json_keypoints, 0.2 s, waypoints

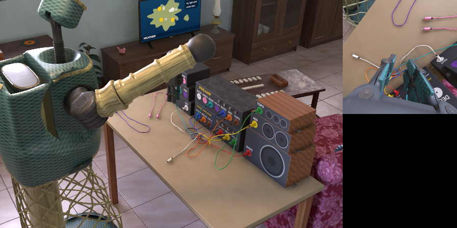R 639 -9 225, 0 0 -100, 88 47 0, 30. Base. Camera -526 -1670 1350, 49 70 -52, 83 -56 1
{"arm": {"points": [639.3, -8.5, 344.7, 616.9, -20.4, 224.8, 661.0, 3.1, 224.6]}, "base": [0.0, 0.0, 0.000]}

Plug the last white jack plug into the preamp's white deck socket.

{"arm": {"points": [630.7, -20.7, 344.4, 607.3, -30.4, 224.5, 653.4, -11.3, 224.3]}}
